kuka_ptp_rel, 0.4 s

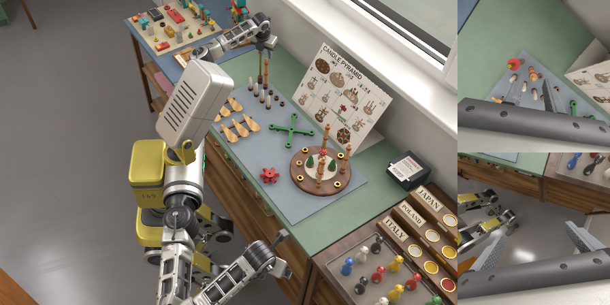R joints 101 95 -70 124 116 -97 -24, 304 -335 290, 17 30 -94, 86 -50 0, 110. L joints 82 85 -66 60 74 -90 29, 366 705 216, 14 21 -97, 84 -55 0, 34. Torso joints 360. Base. Camera 225 -881 1508, -2 62 -78, 100 -1 -4

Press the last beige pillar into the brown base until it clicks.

L: PTP_REL {A1 -2.48, A2 0.63, A3 -1.18, A4 0.85, A5 1.88, A6 2.96, A7 1.03}
L: GRIP(29.6)
